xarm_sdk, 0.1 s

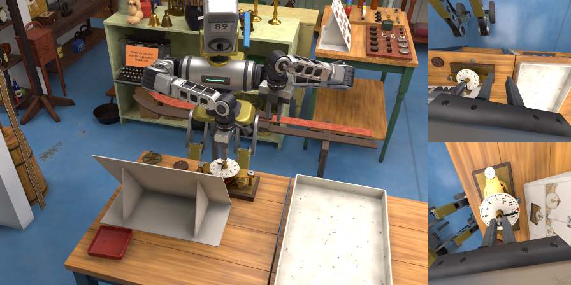R 424 93 149, 0 0 -100, 100 -9 0, 13. L 330 250 272, 0 0 -100, 26 96 0, 28. Base. Camera 1556 278 1049, -79 -16 -59, -19 98 0
right.set_servo_cartesian([424.5, 93.5, 149.4, -179.9, -0.2, 84.9])
right.set_gripper_position(98)
left.set_servo_cartesian([329.9, 250.2, 272.5, 179.9, -0.1, 164.7])
left.set_gripper_position(214)
base.move(0.0, 0.0, 0.0)

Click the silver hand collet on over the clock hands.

right.set_servo_cartesian([425.3, 92.8, 146.9, -179.9, -0.2, 84.9])
right.set_gripper_position(0)
left.set_servo_cartesian([329.9, 250.3, 272.5, 179.9, -0.1, 164.7])
